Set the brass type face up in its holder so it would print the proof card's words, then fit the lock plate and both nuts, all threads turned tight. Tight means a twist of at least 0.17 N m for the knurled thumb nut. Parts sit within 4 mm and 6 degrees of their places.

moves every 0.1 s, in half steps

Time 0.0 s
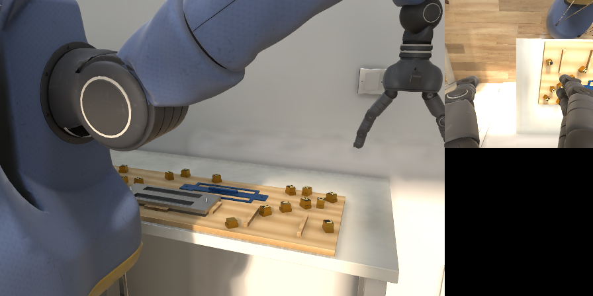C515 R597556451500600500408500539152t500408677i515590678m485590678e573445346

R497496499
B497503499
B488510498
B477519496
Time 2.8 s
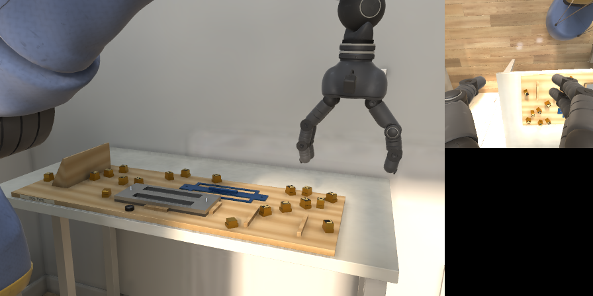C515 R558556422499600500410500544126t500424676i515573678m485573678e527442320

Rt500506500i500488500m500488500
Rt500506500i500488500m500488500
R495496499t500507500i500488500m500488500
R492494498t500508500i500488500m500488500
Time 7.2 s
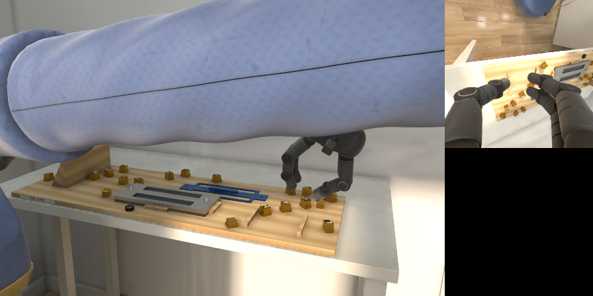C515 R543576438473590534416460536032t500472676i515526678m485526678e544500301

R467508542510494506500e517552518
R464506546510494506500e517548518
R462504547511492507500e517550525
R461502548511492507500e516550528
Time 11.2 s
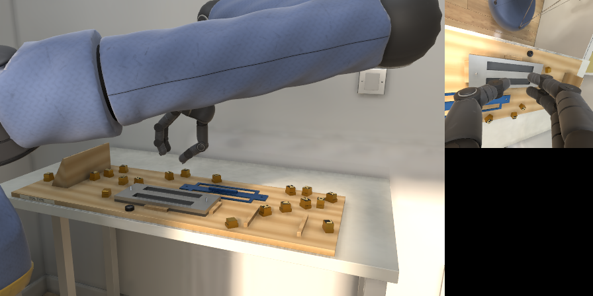C515 R467574494462592511411460521032t500472676i515526678m485526678e559497391

R495494496493504488500e488456519
R497492495493504488500e487456517
R500492496494504490500e486456512
R501492497494504490500e487456510
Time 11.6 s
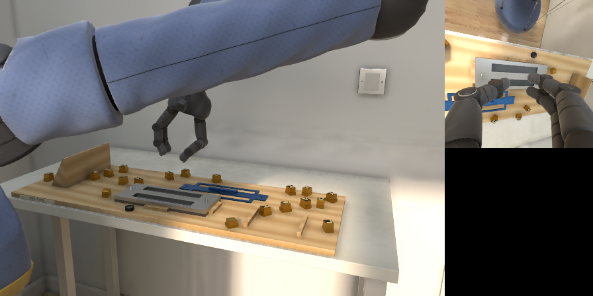C515 R468573493468595508409467524032t500472676i515526678m485526678e556487395

R502492496496504489500e485458511
R502492496496504489500e484460509
R504490495496504489500e484460509
R505490493494506490500e485462506
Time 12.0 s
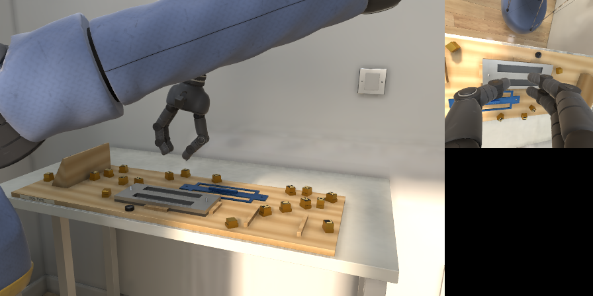C515 R469572492476597505407475528032t500472676i515526678m485526678e552477398

R506490494497506490500e484462504
R506492494497504490500e484464504
R508492493497504490500e484466504
R508490493497506490500e484468504
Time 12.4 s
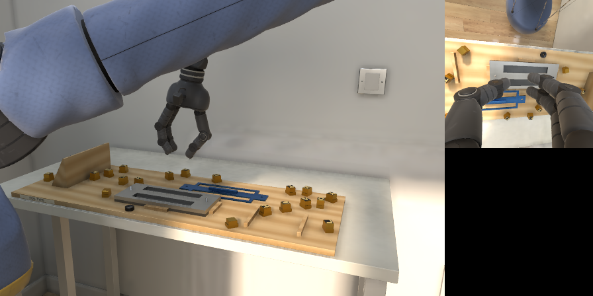C515 R472571491483599503407483533032t500472676i515526678m485526678e548469399

R509488495497506490500e485468502
R510490494497504490500e485470502
R509490495498504492500e486472499
R508490493498504492500e487474498
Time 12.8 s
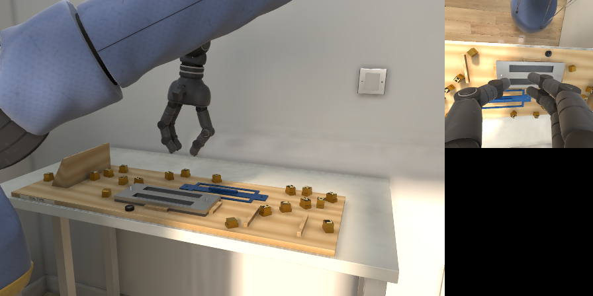C515 R474569490489599502408489537032t500472676i515526678m485526678e545462400

R508490493498504492500e488476500
R509492495498504492500e488478500
R507490496499504494500e489480497
R506492494499504494500e491484496
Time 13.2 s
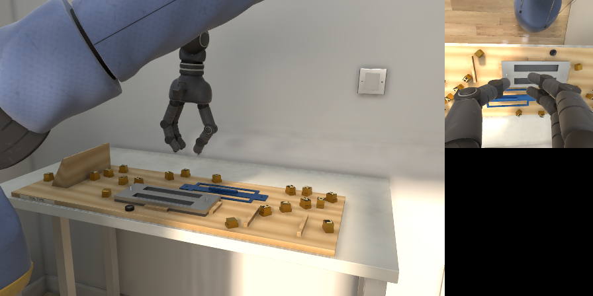C515 R477568489494600501408494539032t500472676i515526678m485526678e542456400

R506490494499504494500e492484498
R506492494499504494500e493486500
R505492497500504496500e494488497
R503494498500502496500e494488497
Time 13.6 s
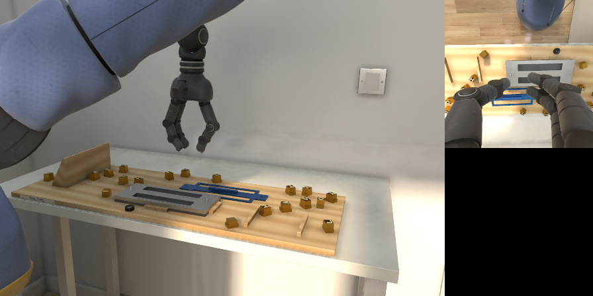C515 R479567488498600501409498542032t500472676i515526678m485526678e539452399

R502494496500502496500
R502494496
R501494497499502498500
R501496497
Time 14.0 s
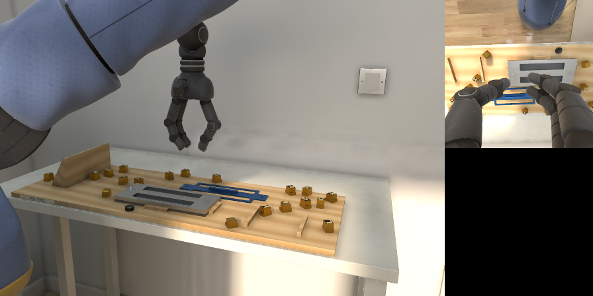C515 R480566488499600500410499543032t500472676i515526678m485526678e538451399

R499496498
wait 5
R497498499
hold
hold
R488498503e495496507
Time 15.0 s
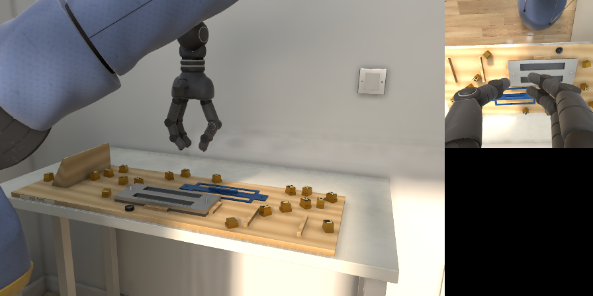C515 R480566488499600500410499543032t500472676i515526678m485526678e538450399

R474498508
R454496517
R434498526
R411498537e458482575
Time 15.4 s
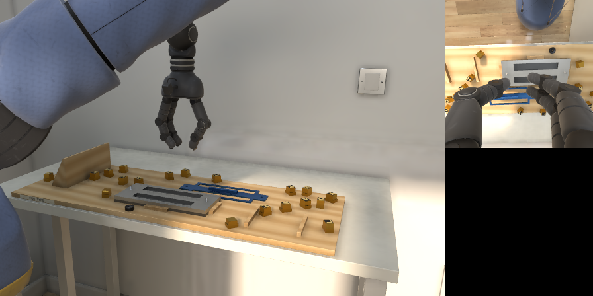C515 R472566491500600500410500543032t500472676i515526678m485526678e534448407

R392496546e445478589
R381496550502500499500e438482598
R377498550e435488600
R377498550e430490595
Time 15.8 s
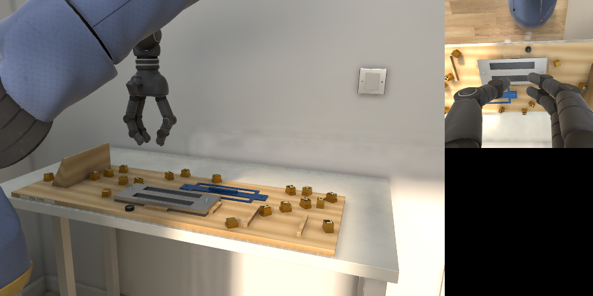C515 R451566500501600500410501543032t500472676i515526678m485526678e520442428

R377496550e427494593
R377498550e423498590
R375496551501500502500e417500589
R375498551e414504584
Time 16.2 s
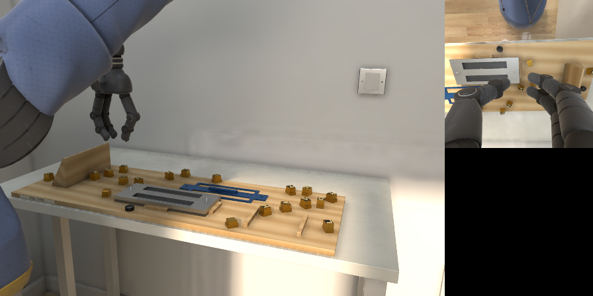C515 R421566513501600500410501543032t500472676i515526678m485526678e501440448

R375498551e410506580
R378498552e408508576
R378498552e405508571
R380502548e404514566
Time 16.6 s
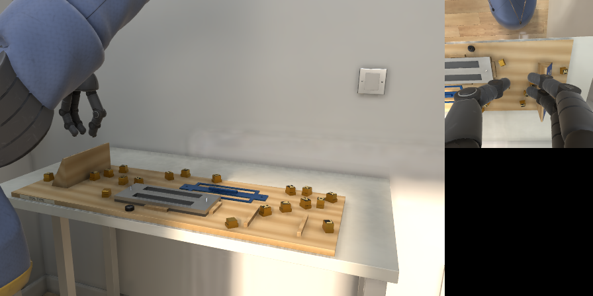C515 R395566524501600499410501543032t500472676i515526678m485526678e480440465

R390508545e409518559
R409518538503500501500
R429526529
R453526518
